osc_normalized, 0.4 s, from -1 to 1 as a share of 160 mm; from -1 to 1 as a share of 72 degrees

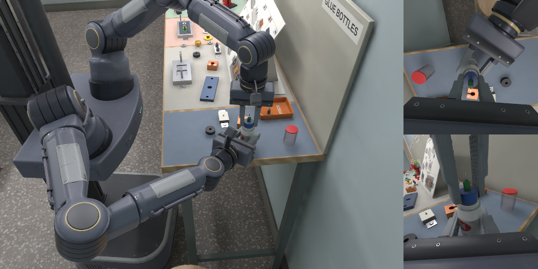R 553 -101 42, 49 85 -18, 87 -50 0, 40. L 548 -110 99, 0 1 -100, -100 6 0, 27. Base. Camera 486 -771 681, -8 72 -69, 100 8 -3

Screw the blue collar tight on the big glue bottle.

[0.000, 0.000, 0.000, 0.000, 0.000, 0.000, 0.41, 0.003, -0.004, -0.002, 0.001, -0.002, -0.446, 0.62, 0.000, 0.000, 0.000]
